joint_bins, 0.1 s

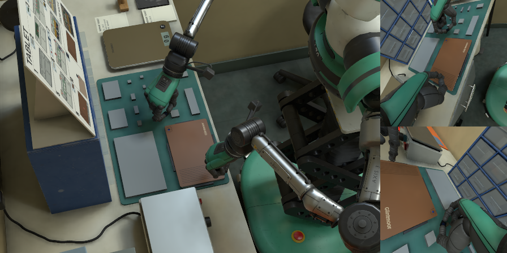R joints 67 46 -81 104 54 -47 20, 507 -69 31, 0 0 -100, 73 68 0, 4, tips 18 33 106, 19 59 108, 6 44 65, -10 41 58, -21 41 53. L joints 57 65 -67 131 58 -74 36, 368 165 73, -29 15 -94, -83 45 33, 0, tips 32 -78 95, 29 -110 122, 5 -41 64, -10 -38 59, -22 -37 55. Torso joints 228. Base. Camera 604 914 1370, -10 -57 -82, -99 15 1

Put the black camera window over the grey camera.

122 119 131 130 103 109 164 0 128 128 128 128 128 128 128 128 128 128 128 128 128 128 128 128 128 128 128 128 128 128 0 128 128 128 128 128 128 128 128 128 128 128 128 128 128 128 128 128 128 128
